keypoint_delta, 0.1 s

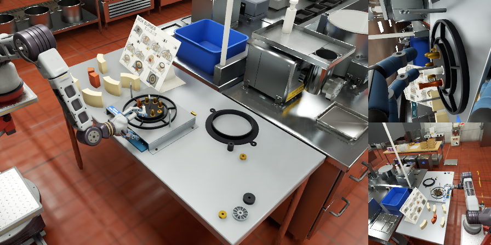R -162 903 1082, 72 20 67, -16 98 -12, 103, tips 18 -25 147, 18 95 135, -18 95 136, -18 -25 147. Base. Camera 1012, 2 65 76, 100 -3 0

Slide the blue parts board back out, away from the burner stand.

R508497504502513506491518489t500500500i500504496m500509492r500500500 B500500500
